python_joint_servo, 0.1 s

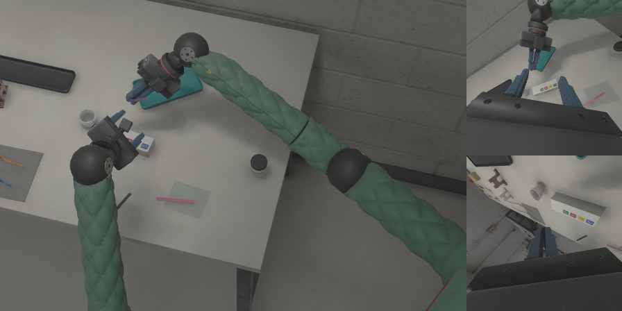R joints 63 4 -30 56 -108 76 70, 1065 72 147, 20 78 -59, -59 -38 -71, 7. L joints 52 25 -21 97 66 -81 123, 926 150 264, 49 -68 -55, -83 -16 -54, 59. Torso joints 602. Camera 54 468 1746, 39 -28 -88, -58 -81 0
right.servo_j([1.106, 0.074, -0.516, 0.981, -1.893, 1.325, 1.217])
right.gripper.move(0.007)
left.servo_j([0.904, 0.437, -0.361, 1.699, 1.156, -1.407, 2.155])
left.gripper.move(0.059)
torso.move(0.602)

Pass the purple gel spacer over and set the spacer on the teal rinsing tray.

right.servo_j([1.112, 0.085, -0.531, 0.963, -1.882, 1.317, 1.034])
right.gripper.move(0.000)
left.servo_j([0.875, 0.478, -0.344, 1.778, 1.184, -1.426, 2.193])
